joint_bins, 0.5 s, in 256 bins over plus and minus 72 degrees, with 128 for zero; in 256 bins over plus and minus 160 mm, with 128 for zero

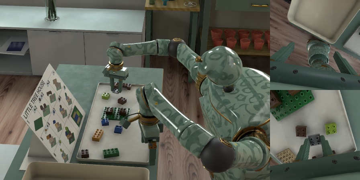R joints 112 85 -98 84 -123 106 -94, 462 -583 851, 1 0 -100, 86 -51 0, 30. L joints 143 39 -99 106 162 -118 107, 462 163 1059, 0 0 -100, 0 -100 0, 110. Torso joints 190. Base. Camera 720 1307 2002, -16 -84 -52, -98 18 1

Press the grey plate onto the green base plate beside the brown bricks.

136 122 119 154 130 125 139 0 128 128 128 128 128 128 128 255 128 128 128 128
